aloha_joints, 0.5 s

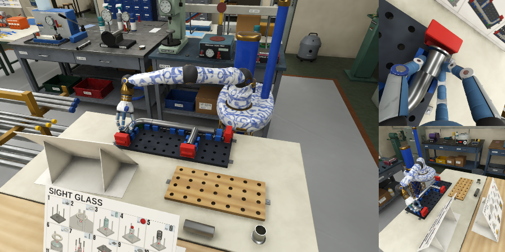R joints 45 72 -56 53 87 76 -7, 443 -577 65, 53 -2 -85, 1 -100 4, 24, tips 0 -44 151, 9 3 147, -6 3 146. Torso joints 537. Base. Camera 1298 27 818, -77 -21 -60, -26 97 -1
[0.786, 1.253, -0.981, 0.924, 1.523, 1.330, -0.129, 0.17, 0.000, -0.044, 0.151, 0.009, 0.003, 0.147, -0.006, 0.003, 0.146, 0.537, 0.000, 0.000, 0.000]

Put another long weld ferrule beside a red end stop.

[0.786, 1.255, -0.979, 0.925, 1.524, 1.326, -0.131, 0.32, 0.000, -0.072, 0.148, 0.008, 0.008, 0.146, -0.011, 0.006, 0.146, 0.537, 0.000, 0.000, 0.000]
